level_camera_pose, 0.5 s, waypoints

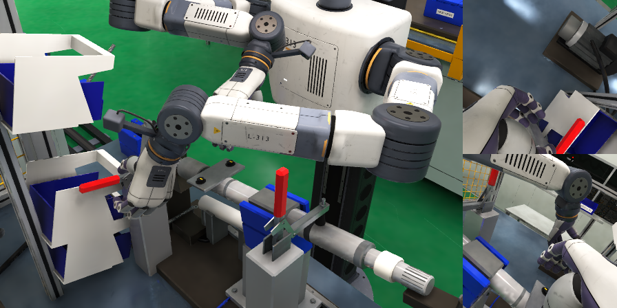R 14 548 767, -3 92 -38, -60 -32 -74, 73, tips 15 3 125, 21 91 126, 4 91 125, -12 91 122, -28 93 108. L -201 575 666, -57 55 61, 4 -73 69, 39, tips 15 -20 125, 21 -74 125, 4 -74 125, -12 -75 122, -27 -77 109. Camera 882, -1 61 80, 100 1 0
R503637442497592462440468426073t500500500i500500500m500500500r500500500l500500500 L450644417443555561504427569039t500500500i500500500m500500500r500500500l500500500

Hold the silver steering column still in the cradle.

R505652434498589454443462427073t500499500r500499500 L441650421429540558496415553040
